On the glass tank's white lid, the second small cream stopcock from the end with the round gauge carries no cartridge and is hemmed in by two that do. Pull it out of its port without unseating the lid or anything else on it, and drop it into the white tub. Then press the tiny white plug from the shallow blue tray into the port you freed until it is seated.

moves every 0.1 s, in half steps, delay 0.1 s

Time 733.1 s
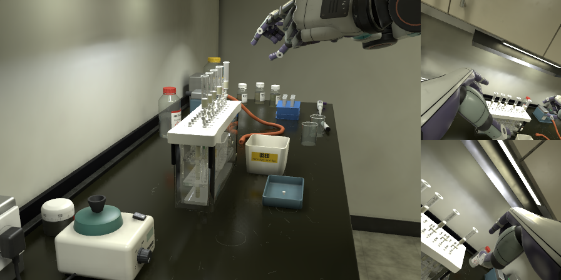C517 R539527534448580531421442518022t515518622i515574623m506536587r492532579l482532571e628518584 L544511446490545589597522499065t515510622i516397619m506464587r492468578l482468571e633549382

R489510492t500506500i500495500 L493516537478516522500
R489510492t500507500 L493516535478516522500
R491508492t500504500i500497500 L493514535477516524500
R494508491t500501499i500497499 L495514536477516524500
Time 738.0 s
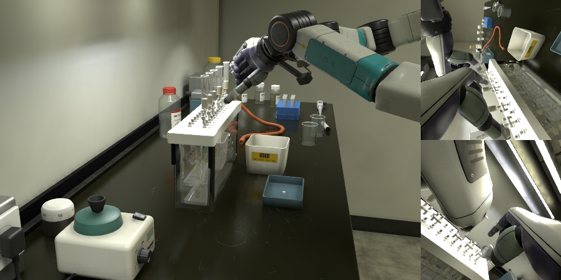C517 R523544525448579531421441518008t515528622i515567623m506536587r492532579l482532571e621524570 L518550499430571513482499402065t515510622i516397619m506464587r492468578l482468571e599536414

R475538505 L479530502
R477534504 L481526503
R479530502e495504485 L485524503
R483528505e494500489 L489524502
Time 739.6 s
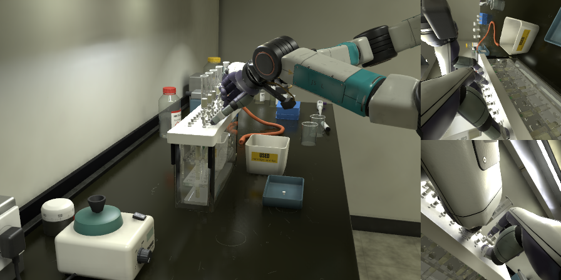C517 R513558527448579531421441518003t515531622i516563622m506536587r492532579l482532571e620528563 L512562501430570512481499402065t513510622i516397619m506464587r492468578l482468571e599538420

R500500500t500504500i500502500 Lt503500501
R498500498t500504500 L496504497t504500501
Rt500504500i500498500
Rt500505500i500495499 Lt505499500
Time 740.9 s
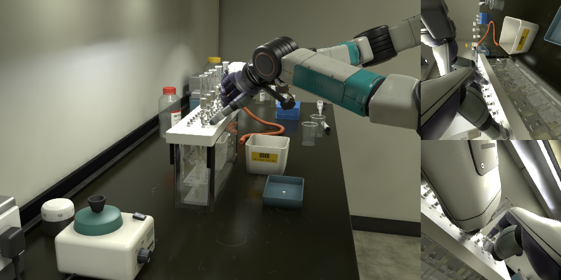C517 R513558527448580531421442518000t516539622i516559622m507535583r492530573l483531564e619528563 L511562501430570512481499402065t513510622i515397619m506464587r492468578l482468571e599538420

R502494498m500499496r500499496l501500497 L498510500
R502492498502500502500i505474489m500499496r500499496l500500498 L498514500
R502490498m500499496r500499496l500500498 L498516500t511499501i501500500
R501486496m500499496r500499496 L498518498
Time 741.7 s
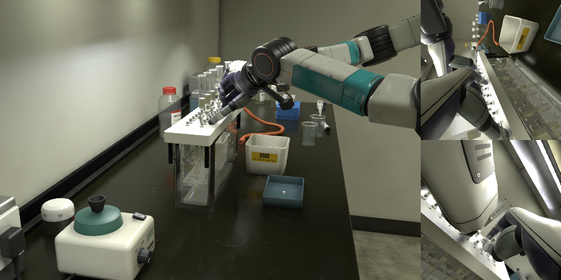C517 R514557527449580532421442519000t516537622i518556621m507532574r492528565l483531557e619527563 L511563501429570512481498402066t512511621i514396618m506464587r492468578l482468571e599538421

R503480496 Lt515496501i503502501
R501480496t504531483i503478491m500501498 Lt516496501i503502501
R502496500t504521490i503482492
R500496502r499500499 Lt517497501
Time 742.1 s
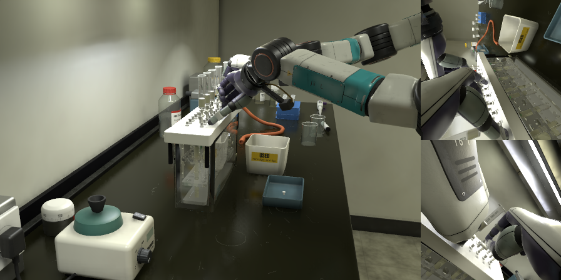C517 R514553526447579531422441518000t513546618i518552620m507533571r493529564l483531557e619526564 L511563501429570512482498402066t511510622i514395618m506464587r492468578l482468571e599538421

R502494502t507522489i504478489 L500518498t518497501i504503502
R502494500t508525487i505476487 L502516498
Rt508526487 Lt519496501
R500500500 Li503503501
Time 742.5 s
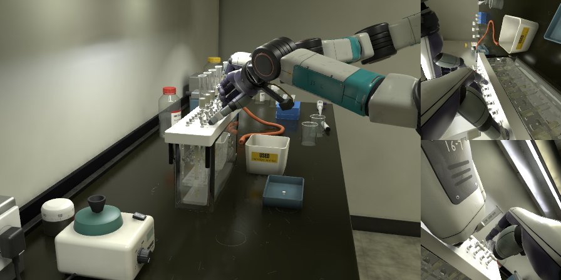C517 R515552526448579532422441518000t510546619i518551620m507533571r492529564l483531556e619526564 L511562501429570512481498402066t513511622i515396618m506464587r492468578l482468571e599538421

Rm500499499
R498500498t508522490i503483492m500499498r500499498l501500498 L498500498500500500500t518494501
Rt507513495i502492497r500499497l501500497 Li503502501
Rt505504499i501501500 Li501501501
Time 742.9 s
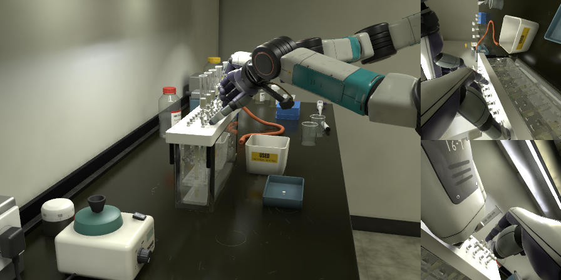C517 R515552526448579532421441518000t509546620i518550619m507533571r492529564l483531556e619526565 L511562501429569512481497402065t517511622i517398619m506464587r492468578l482468571e598538421

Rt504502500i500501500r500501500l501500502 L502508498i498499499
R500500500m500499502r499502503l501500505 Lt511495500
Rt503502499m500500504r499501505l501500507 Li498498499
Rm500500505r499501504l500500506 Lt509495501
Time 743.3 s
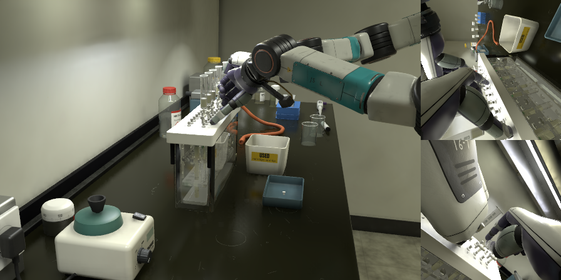C517 R515551526448579532421441518000t512544621i519554620m507533571r492529563l483531556e619526564 L511561501429569511481497402065t520510622i516398619m506464587r492468578l482468571e598538421

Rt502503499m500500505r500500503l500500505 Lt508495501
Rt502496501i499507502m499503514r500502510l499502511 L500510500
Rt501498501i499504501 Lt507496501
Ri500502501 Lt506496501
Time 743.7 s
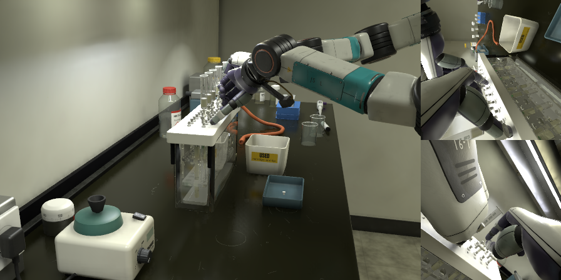C517 R515552526448579532421441518000t513542621i518555621m507534575r492530571l482531564e619526564 L511561501429569511481497402065t519510622i516396618m506464587r492468578l482468571e598538421

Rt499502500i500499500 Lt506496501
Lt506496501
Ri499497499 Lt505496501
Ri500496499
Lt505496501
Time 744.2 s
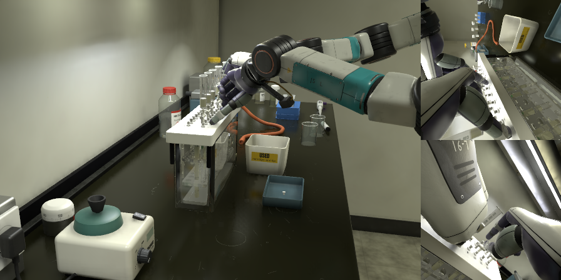C517 R515552526448579532421441518000t514540623i518556621m506536585r492531578l482532570e619526564 L511562501429569511481497402065t517510622i516396618m506464587r492468578l482468571e598538421

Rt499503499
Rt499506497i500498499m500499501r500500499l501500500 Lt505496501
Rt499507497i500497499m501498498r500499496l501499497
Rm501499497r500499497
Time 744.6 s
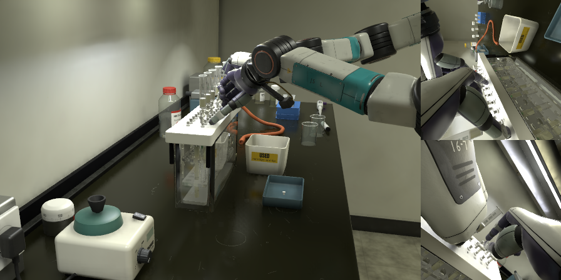C517 R515552526448579532421441518000t514541622i518553620m506537585r492531578l482532570e619526564 L511562501429569511481497402065t516510622i516396618m506464587r492468578l482468571e598538421

Rt499503498i500499500m500499498r500499497
Rt499495500i499506502m500499500r500500501l500500501 Lt505497501
Rt499488500i498512502m500500503r499501503l500501502 L500506500503500496500
Rt499488500i498513502
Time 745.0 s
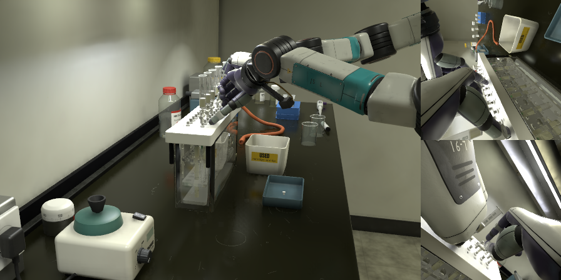C517 R515552526448579532421441518000t514536622i517559622m506536585r492531576l482532568e619526564 L511562501429570512481498402065t515510622i516396618m506464587r492468578l482468571e598538421

R500502502t500491500l500501502 L500506498
R500508502498500498500
R499514504 L502506498
R499516504499500496500t501500500
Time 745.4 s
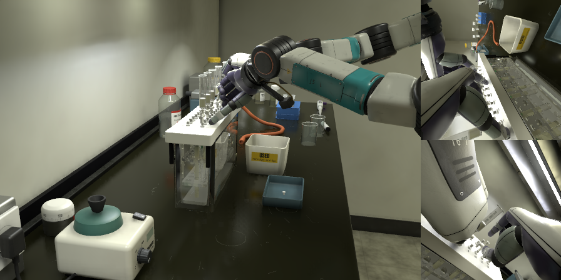C517 R515553526448580531421442518009t513528622i515567623m506536587r491532578l482532570e619526565 L511562501430570512481498402065t514510622i516396618m506464587r492468578l482468571e598538421

R497516504 L500506498503502496500
R498514502t502500500 L502506498t507497501
R496512501
R492512501 L500508500
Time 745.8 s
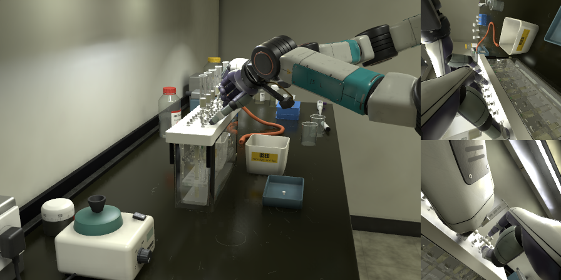C517 R515556527450581531420443519009t515528622i515567623m506536587r491532578l482532570e620527564 L511562501430571513480498402066t514510622i515396618m506464587r492468578l482468571e598538421

R492508501 L500508498
R494508501 L500508498505500497500t508497500
R496506499 Lt509498500
R496504499
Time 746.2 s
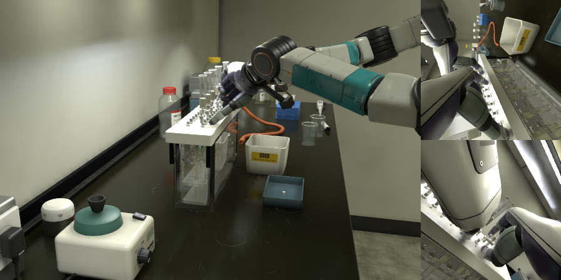C517 R513558527450581531420443519009t515528621i515567623m506536587r491532578l482532570e620528563 L511562501431571513481499402065t513510621i515396618m506464587r492468578l482468571e598538421

R498502502t500500501
Rt500499501 Lt510499501
Lt511499501
hold
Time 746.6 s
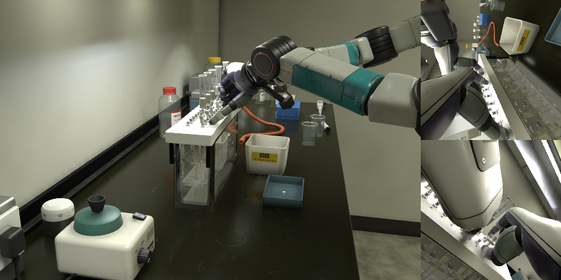C517 R513558527450581531420443519007t515530622i515567623m506536587r491532578l482532570e619528562 L511562501431571513481499402065t513510622i515396618m506464587r492468578l482468571e598538421

Rt499497501 Lt512498500
hold
Lt513498500
Rt500496501
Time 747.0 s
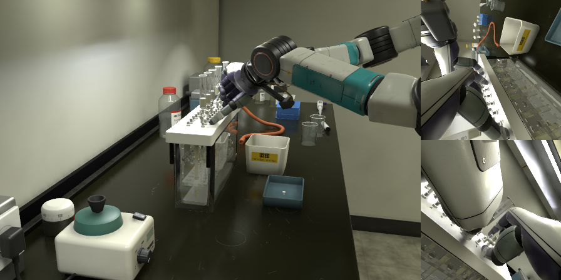C517 R513558527450581531420443519007t515530622i515567623m506536587r491532578l482532570e619528562 L511562501431571513481499402065t513510621i515396618m506464587r492468578l482468571e598538421

Rt500496501
hold
Lt513499500
Rt500495501
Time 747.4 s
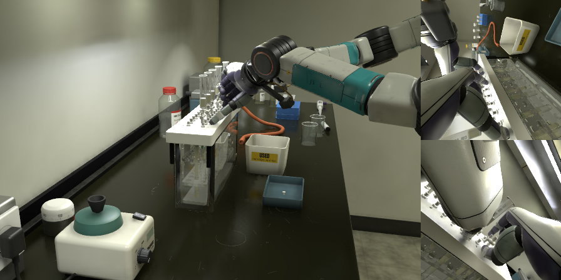C517 R513558527450581531420443519007t515530622i515567623m506536587r491532578l482532570e619528562 L511562501430571513481499402065t514510621i515396618m506464587r492468578l482468571e598538421

Rt500497501i500498500 Lt514499500
Rt500503500i501495499 L500510500
Rt500504500i501494499 L500512500
Rt500505500i500498500
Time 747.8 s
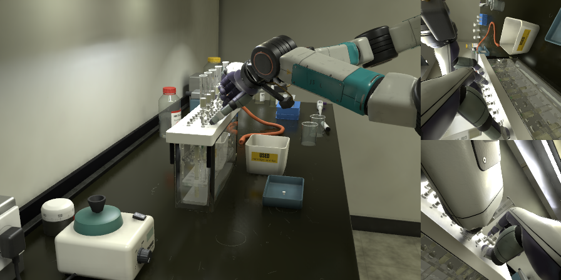C517 R513559527450581531420443519004t515531622i516563622m506536587r491532578l482532570e619528562 L511562501430571513481499402065t514510621i515396618m506464587r492468578l482468571e598538421

Rt500504500i499502500 Lt514498500
Rt500504500i500501500
Rt500499500i500498500 Lt515498500
hold
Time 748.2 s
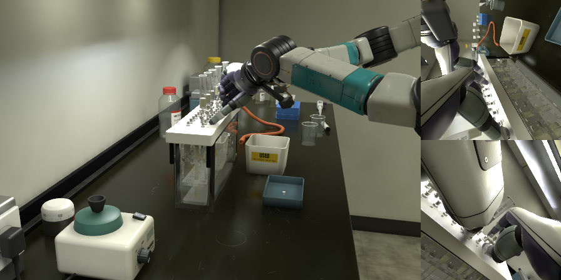C517 R513559527450581531420443518000t515535622i516563622m506536587r491532578l482532570e619528562 L511562501430571513481499402065t514510621i515396618m506464587r492468578l482468571e598538421

Ri499500500
Rt501511497i501495499m500499499r500499499l501500500 L500512500
Rt503525490i503480494m500498496r501499496l501499497 Lt515499500
Rt505534482i506469487l502499496 Lt516499500
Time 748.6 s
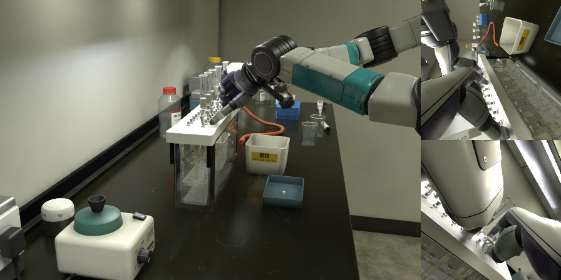C517 R513559527450581531420443519000t516538621i516561622m506536586r491531578l482532569e619528562 L511562501430570513480499402065t514510621i515396618m506464587r492468578l482468571e598538421

Rt505531482i506469486m500498496r500499496
Rt505534481i506469486m500498496r500499496l502500496
R498504500500500500500t505534480m500498496r500499496l501499496 L500514500
Rm500499496r500499496l501499496 L500516498
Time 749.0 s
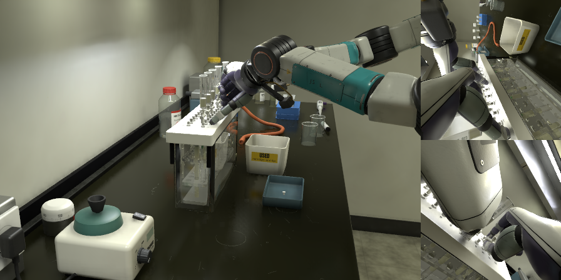C517 R513558527450581531420444519000t516539621i516557621m506534582r492530573l483531564e619528563 L511562501430570513480499402065t515510622i515396618m506464587r492468578l482468571e598538421

Rm501499496r500499496l500499496
Rm501499496r500499496 L498516498t516498500
Rm500499496r500499496l500500497
Rm500499496r500499496 L498518498
Rm500499496r500500496
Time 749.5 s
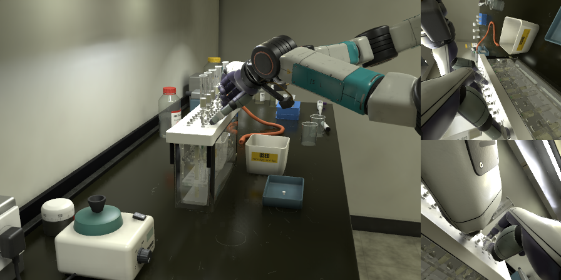C517 R513558527451581531420444519000t515539621i516558621m507533576r492528567l483530558e619528562 L511562501430570513481498402065t515510622i515396618m506464587r492468578l482468571e598538421

Rm500499496l500501499 L498520498
hold
R498504500m500500497r500500497 L498522500
R500502498 L496524499
R500498498
R500496498 L496526497t517497500
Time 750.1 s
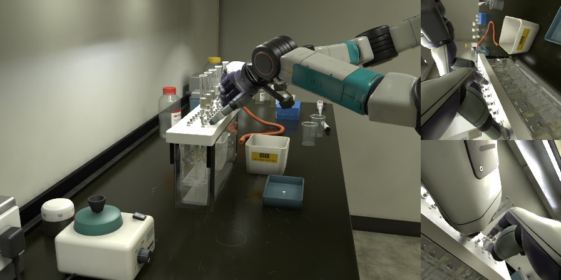C517 R513558527451581531419444519000t516540621i516558621m507532571r492528564l483531556e619528562 L511562501430570512481498402066t514511621i515396618m506464587r492468578l482468571e598538421

R500494498 Lt518497500i500501500
R500492498 L498526498
Lt519497500
R500492498 L500526498t520497500i501501501
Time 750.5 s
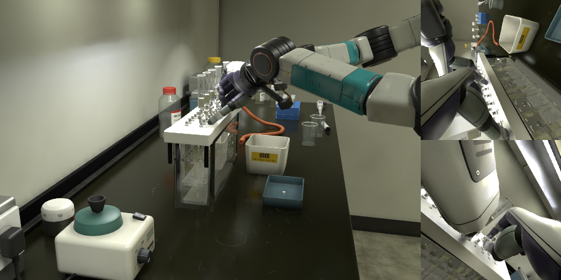C517 R513558528451582531419444520000t516539622i517557621m507532571r492528564l483531556e620528563 L510563502429570512481498402066t512511621i514396618m506464587r492468578l482468571e598538422

Li502501501
L499526496t521497500
Li502502501
R499490496
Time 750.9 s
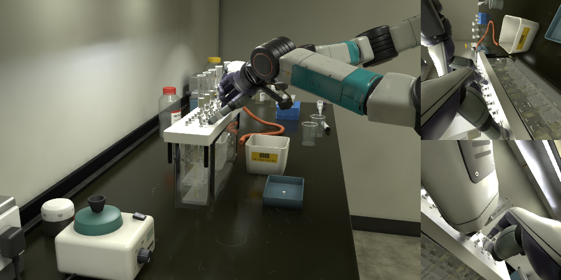C517 R513558527451582531419444519000t516539622i517557621m507532571r492528564l483531556e619528563 L510563502429570512481498402066t513511621i515396618m506464587r492468578l482468571e598538422

R499488496 L499528496i502502501
R499488496 L499530496
R501488496t505535479i505473487m500500499 Lt522497500
R500488498 L500530498i503502501
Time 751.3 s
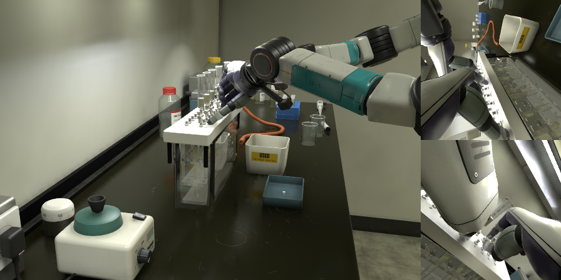C517 R513558527451582531419444519000t516538622i517556621m507532571r492528564l483531556e619528562 L510563502429570512481498402066t512511621i515396618m506464587r492468578l482468571e598538422

Rt506536478i505475488 Lt522496500
Rt506534480i505472485
hold
Lt523496500
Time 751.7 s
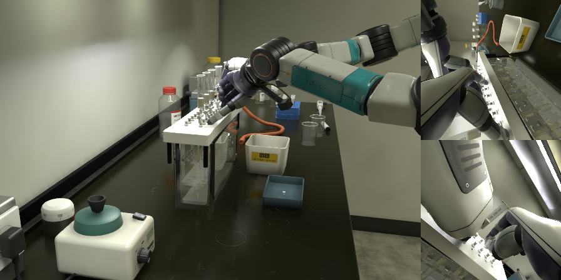C517 R514555527450581531420443519000t515544620i517554620m507532570r492528564l483531556e619527563 L510563502429570513481498402066t512511621i515397618m506464587r492468578l482468571e598538422

R496508501
R496510501
Li504502501
Rt508533479
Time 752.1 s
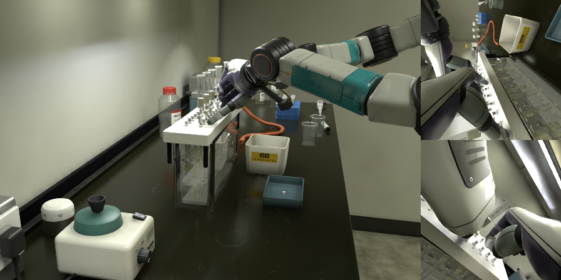C517 R513557527450581531420443519000t515545621i518554621m507533570r492528564l483531556e619528563 L510563502429570513481498402066t512511621i515397618m506464587r492468578l482468571e598538422

R496502499 Lt524496500
hold
R498500500 L501528496
R502496498 L503526494
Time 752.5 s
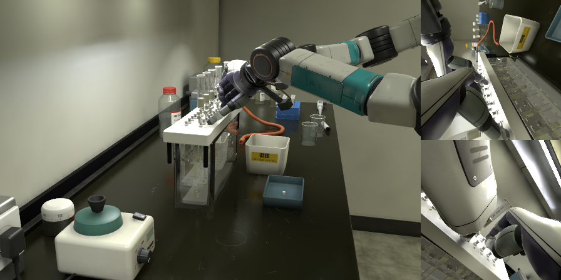C517 R513557527450581531420443519000t515545621i518554621m507533570r492528564l483531556e619528563 L510563502429569513481499402066t512511621i515396618m506464587r492468578l482468571e598538422

R506494499 L503522496
R514492499e503494515 L505518497i504503501
R523490498 L505514497i504504501
R529492495 L505510497i503504501
